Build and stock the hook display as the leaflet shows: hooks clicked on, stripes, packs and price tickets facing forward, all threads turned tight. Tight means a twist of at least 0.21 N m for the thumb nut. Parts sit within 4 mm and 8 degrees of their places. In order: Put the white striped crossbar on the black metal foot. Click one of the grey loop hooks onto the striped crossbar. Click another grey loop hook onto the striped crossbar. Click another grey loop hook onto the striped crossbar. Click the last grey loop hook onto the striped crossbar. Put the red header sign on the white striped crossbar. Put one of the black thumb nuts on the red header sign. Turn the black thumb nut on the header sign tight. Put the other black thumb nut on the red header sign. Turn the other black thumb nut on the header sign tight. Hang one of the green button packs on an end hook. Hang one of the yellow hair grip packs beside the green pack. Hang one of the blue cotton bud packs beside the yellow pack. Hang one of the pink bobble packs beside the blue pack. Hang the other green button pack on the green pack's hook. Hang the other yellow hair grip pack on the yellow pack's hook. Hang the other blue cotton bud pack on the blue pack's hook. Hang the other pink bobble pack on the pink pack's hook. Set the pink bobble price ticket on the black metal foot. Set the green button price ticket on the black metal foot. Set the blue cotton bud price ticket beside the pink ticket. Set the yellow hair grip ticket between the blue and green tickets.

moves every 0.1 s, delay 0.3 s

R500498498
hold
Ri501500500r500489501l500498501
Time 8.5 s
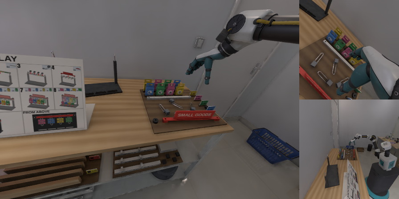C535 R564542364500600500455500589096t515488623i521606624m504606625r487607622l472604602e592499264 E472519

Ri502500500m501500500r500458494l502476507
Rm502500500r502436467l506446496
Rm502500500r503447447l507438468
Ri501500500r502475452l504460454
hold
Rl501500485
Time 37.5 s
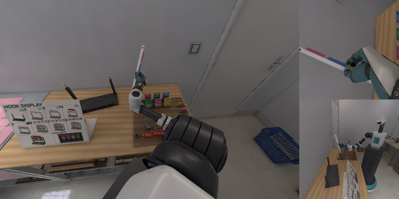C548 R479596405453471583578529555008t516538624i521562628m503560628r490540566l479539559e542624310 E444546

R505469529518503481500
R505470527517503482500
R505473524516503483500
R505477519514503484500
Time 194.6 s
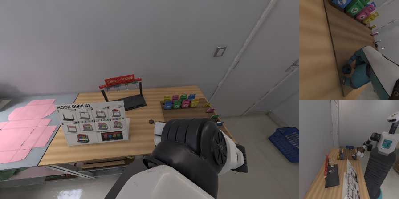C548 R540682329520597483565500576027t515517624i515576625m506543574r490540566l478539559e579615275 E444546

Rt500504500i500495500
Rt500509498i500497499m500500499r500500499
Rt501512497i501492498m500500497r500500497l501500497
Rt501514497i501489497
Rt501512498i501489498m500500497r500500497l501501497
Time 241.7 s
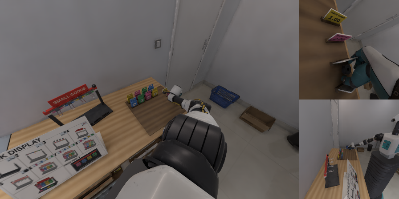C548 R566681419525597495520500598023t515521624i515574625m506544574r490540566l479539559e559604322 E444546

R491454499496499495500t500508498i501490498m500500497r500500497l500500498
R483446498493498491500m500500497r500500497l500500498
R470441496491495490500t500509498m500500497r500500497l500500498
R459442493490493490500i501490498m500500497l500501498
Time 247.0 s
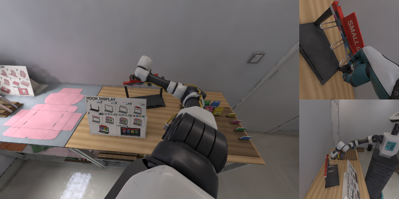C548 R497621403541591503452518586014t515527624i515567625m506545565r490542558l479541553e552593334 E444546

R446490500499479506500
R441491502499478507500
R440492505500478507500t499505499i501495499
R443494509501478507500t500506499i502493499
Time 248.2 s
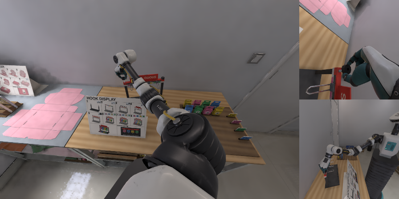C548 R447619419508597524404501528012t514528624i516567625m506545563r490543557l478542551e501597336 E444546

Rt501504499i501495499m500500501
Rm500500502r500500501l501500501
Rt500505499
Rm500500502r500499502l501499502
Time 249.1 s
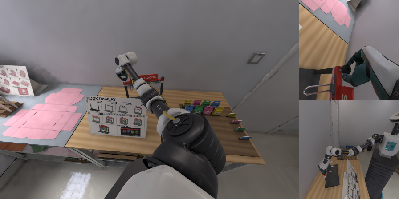C548 R447622420507597524404500528013t515527624i516567625m506544566r490542559l479541553e502598336 E444546

hold
R500500498
R500502498
R500504498
R500503498
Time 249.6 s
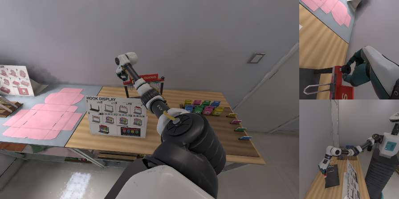C548 R448622420507597524404500528013t515527624i516567625m506545566r490542559l479541553e502598336 E444546

R500503498501499500500
R500503498
R501503498
R501503498
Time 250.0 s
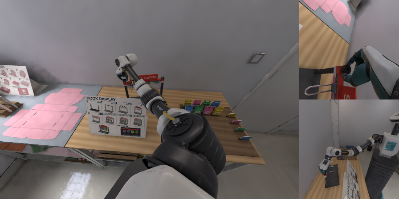C548 R447625420507597525404500528013t515527624i516567625m506545566r490542559l479541553e503599335 E444546

hold
R500499498
hold
hold
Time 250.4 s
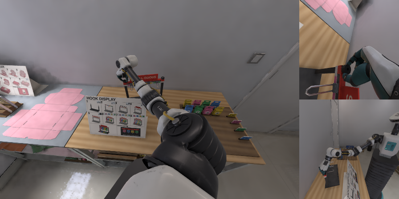C548 R448627420507597525404500527013t515527624i516567625m506545566r490542559l479541553e503600335 E444546

Rt501506499
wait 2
R499498497
hold
R500499498
Rt502507498i500493498
Rt501506499i500495499
Rt500502500i500498500
R500498498t500499500i501501500
Rt500497500i500504500
Rt500495500i500506500
Rt501493500i500507500m500499504r500499503l500499502
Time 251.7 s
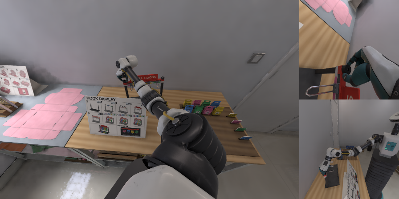C548 R447627419507597525404500527015t514526625i515567626m506545566r490542559l479541553e503600335 E444546

Rt501495500i500504500m500499505r500498503l500498503
Rm500500506r500498504
R501497498500501500500m500500505r500499503l501499503
R500497497501507499500l500500502
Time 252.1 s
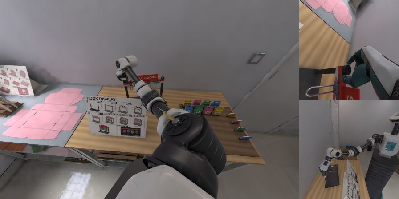C548 R447627419507597525404500527024t515520624i516574625m506544569r491541561l479539555e503600335 E444546

R500497497502512497500r500500502
R499498496503515496500r500500502l500500501
R500497496503515496500l500500502
R500497496503515497500
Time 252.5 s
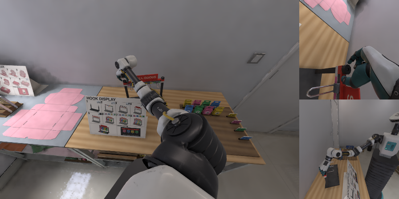C548 R447627419511596525407502536025t515519624i516574625m506544574r491540564l479539558e501601333 E444546

R500497497503515497500r499501501
R500497497502516496500
R500497497502515496500
R500497497503515496500
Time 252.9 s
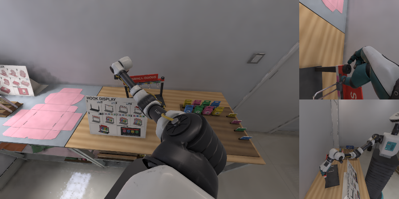C548 R448626418521594525417504556025t515519624i516574625m506544574r490540565l478539560e497604330 E444546

R500498497503514496500
R502498498501509498500
R505497500
R507498501i499499500
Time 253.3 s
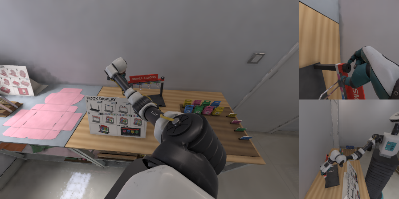C548 R448626418532592522432506573025t515519624i515575625m506544574r490540566l478539560e491604327 E444546

R508498501
R507498500
R507498499i500496500
R507498497
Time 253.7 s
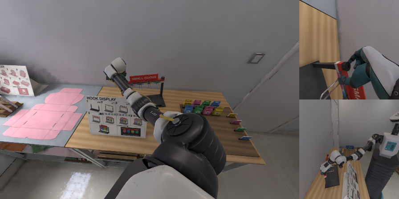C548 R450626418533592521434506574026t515519624i515577626m506544574r490540566l478539560e492604327 E444546

R507498496i500495499
R507498496
R506498496i501493499
R505498495
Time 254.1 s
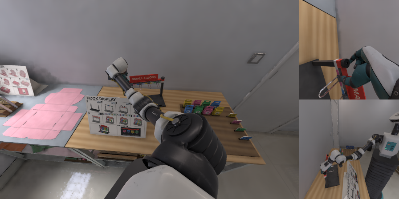C548 R453626418533592522434506574027t515519624i514578626m506544574r490540566l478539560e494605328 E444546

R504498493i501493499
R504498492500500500500
R504498492i502492499
R503499492
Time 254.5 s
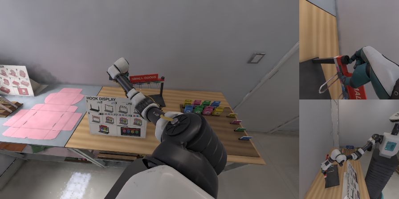C548 R455626417533592522434506575026t515519624i514577625m506544574r490540566l478539560e496607327 E444546

R501499492i502494500
R499499492
R498500491
R498500491i501499500
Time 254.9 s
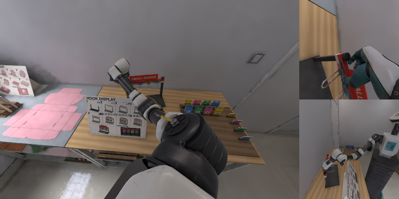C548 R456625415533592522434506575024t515519624i515572625m506544574r490540566l478539560e498608327 E444546

R498500491i501501501
R497500492i501502501
R496500493i501503501
R496499494i500504500
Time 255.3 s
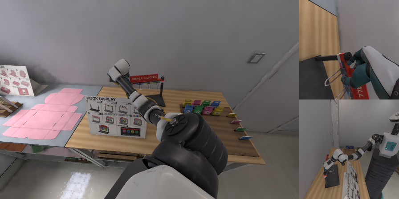C548 R456625413533592522434506575022t515519624i516569625m506544574r490540566l478539560e499610326 E444546

R495498495i500505500
R495498495i499506500
R495498495i499507501
R494499496i499507501
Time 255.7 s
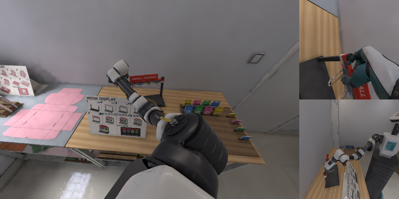C548 R454626411533592522434506575022t515519624i516569625m506544574r490540566l478539560e498611325 E444546

R493499498i499507501
R493499499
R493498500i499507500
R493498500
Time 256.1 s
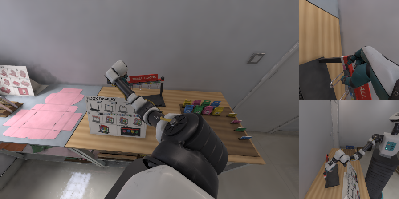C548 R452626410533592521434506575024t515519624i515572625m506544574r490540566l478539560e496611324 E444546

R494498502i499508500
R495498503i499509500
R496497504
R496497504
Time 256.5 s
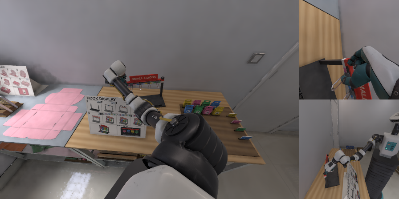C548 R450626410533592521434507575024t515519624i515572625m506544574r490540566l478539560e494610324 E444546

R496497504
R498497505
R499497505
R499497505i500499501
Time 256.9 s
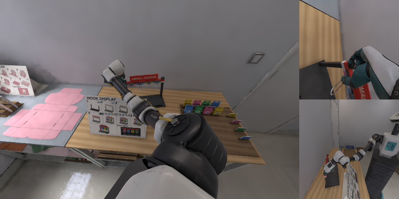C548 R448626411533592521434507574026t515519624i515576625m506544574r490540566l478539560e491608324 E444546

R499498504i500496501
R499497503i501494500
R501497503
R502498504i500496499
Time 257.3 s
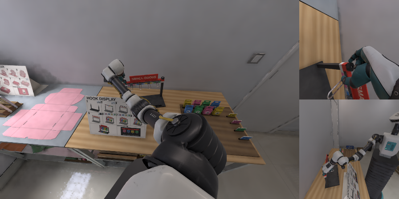C548 R447626414533592521434506575027t515519624i515579626m506544574r490540566l478539560e490606325 E444546

R504498505
R504498505
R505498504
R506498503
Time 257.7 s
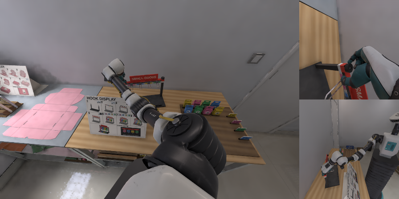C548 R447626416533592521434506574025t515519624i516574625m506544574r490540566l478539560e490605326 E444546

R507498502
R507498501
R507498500
R507498500i500496500
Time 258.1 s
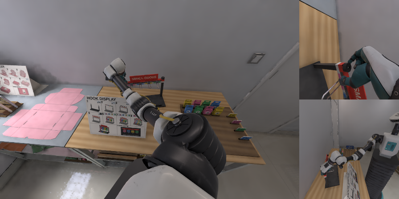C548 R449626418533592521434506574026t515519624i515576625m506544574r490540566l478539560e491604327 E444546

R507498499
R507498497i500495500
R507498496
R507498496i500494500
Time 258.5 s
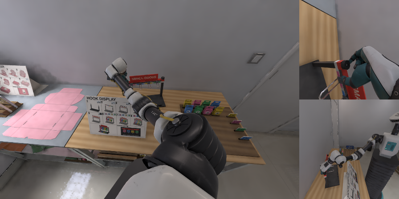C548 R451626419533592522434506575026t515519624i515577626m506544574r490540566l478539560e493605328 E444546

R507498496i501493499
R506499494
R505499493i501492499
R504498492
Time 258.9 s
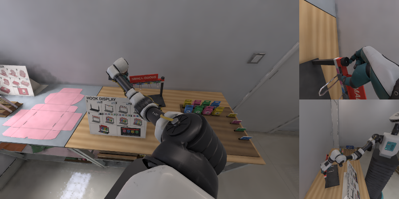C548 R454626418533592522434506575026t515519624i514577626m506544574r490540566l478539560e495606327 E444546

R504498492
R503499491
R501500491i502495499
R500500491m500500501
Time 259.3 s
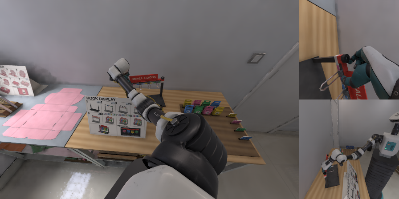C548 R456626416533592522434506575025t515519624i514573625m506543574r490540566l478539560e498608327 E444546

R499500491
R498500491i501499500
R498500492i501501501
R498500492i501503501
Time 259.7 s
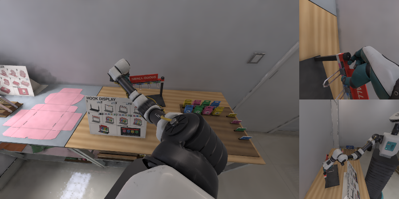C548 R456626414533592522434506575022t515519624i515569624m507543574r490540566l478539560e499609326 E444546

R496500492i501504501
R495500493
R494500494i500505501
R494500494i500505501
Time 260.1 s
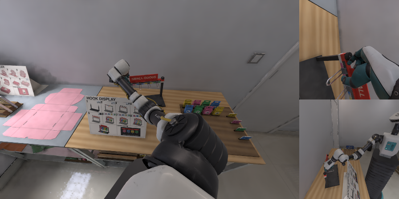C548 R456626412533592522434506575022t515519624i516570625m507543574r490540566l478539560e499611326 E444546

R494500494i500506501
R493500496i500506500
R492500497i500507500
R492499498
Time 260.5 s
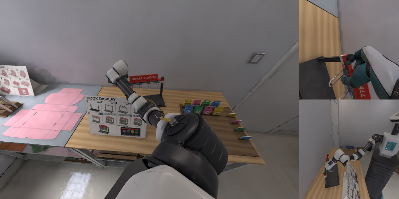C548 R454626410533592522434506575023t515519624i516571626m507543574r490540566l478539560e498611325 E444546

R493499499i499508501
R493499499
R494499501i499509501
R494498502i499509500
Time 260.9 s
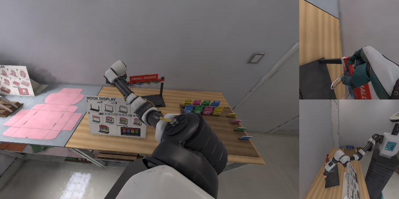C548 R451626410533592521434506575023t515519624i516571625m507543575r490540566l478539560e495611324 E444546

R495498503i498509500
R495498504
R496498504
R498498504
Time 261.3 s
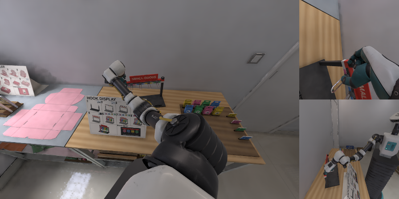C548 R449626411533592521434507575024t515519624i516574625m507543575r490540566l478539560e493609324 E444546

R499498505
R499498504i499499500
R499498503i500496500
R499497503i501494500
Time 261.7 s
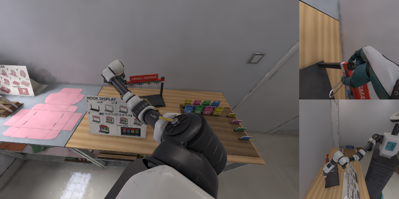C548 R447626413533592521434506575028t515519624i514581626m507543575r490540566l478539560e491607325 E444546

R501497503i501495500
R502498504i501496500
R503498504i501496500
R504498504
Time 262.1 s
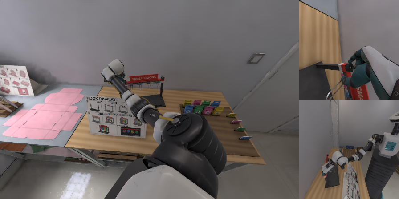C548 R447626415533592521434506575026t515519624i515576626m507543575r490540566l478539560e490606325 E444546

R505498504
R506498503i499498499
R507498502
R507498501
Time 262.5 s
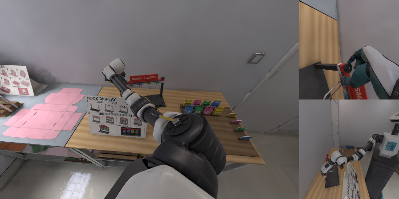C548 R448626417533592521434506574025t515519624i516574626m507543575r490540566l478539560e490605327 E444546

R507498501
R507498500i499496500
R507498498
R507498497i500495500
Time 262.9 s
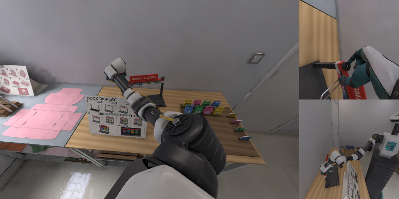C548 R450626418533592521434506575026t515519624i515576625m507543575r490540566l478539560e492604327 E444546

R507499496
R507499496i501493499
R506498496
R506499494i501493499
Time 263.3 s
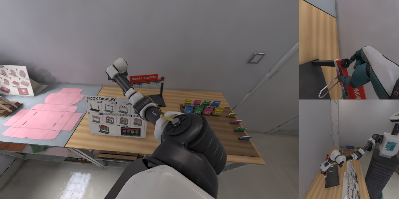C548 R453626418533592522434506575026t515519624i514577626m507543575r490540566l478539560e494605327 E444546

R505499493
R504498492i501493500
R503498491
R502499491i502494500
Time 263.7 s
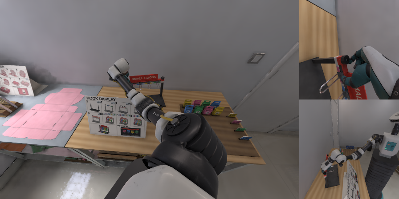C548 R455626417533592522434506575025t515519624i514575625m507543575r490540566l478539560e497607327 E444546

R501500491
R500500492
R499500491i501498499
R498500491i501500500
